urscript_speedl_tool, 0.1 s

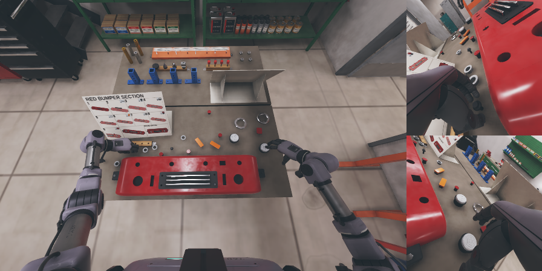R 390 733 175, -1 100 3, -57 -3 82, 96, tips 15 -12 123, 26 105 124, 5 106 125, -16 106 122, -40 102 103. L -446 848 223, 2 100 2, -96 3 -27, 31, tips 15 -23 124, 23 -70 125, 5 -69 125, -11 -40 66, -27 -38 59. Base. Head 0 69. Camera 875, 0 93 36, 100 0 0

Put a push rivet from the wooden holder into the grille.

speedl(in_tool([0.000, 0.000, 0.000, 0.00, 0.00, 0.00]), a=5) # right
rq_move(0) # right
set_thumb([0.000, 0.000, 0.000]) # right
set_index([0.000, 0.000, 0.000]) # right
set_middle([0.000, 0.000, 0.000]) # right
set_ring([0.000, 0.000, 0.000]) # right
set_little([0.000, 0.000, 0.000]) # right
speedl(in_tool([0.000, 0.000, 0.000, 0.00, 0.00, 0.00]), a=5) # left
rq_move(183) # left
set_thumb([-0.001, -0.030, 0.000]) # left
set_index([0.001, 0.031, 0.004]) # left
set_middle([0.000, 0.025, 0.000]) # left
set_ring([0.000, 0.000, 0.000]) # left
set_little([0.000, 0.000, 0.000]) # left
set_base([0.000, 0.000, 0.00])
set_head([0.00, 0.00])
